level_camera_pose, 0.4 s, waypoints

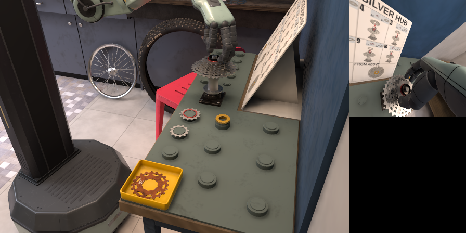R 112 374 854, -3 100 -2, 43 -1 -90, 55, tips 19 19 149, 31 93 150, 8 92 150, -13 48 80. Camera 530, -1 57 82, 100 3 0
R528594464497600498543499410055t500500500i500500500m500500500r500500500

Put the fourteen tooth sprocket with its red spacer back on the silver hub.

R526585461497600497547499412054t500501500m500500501r500500499
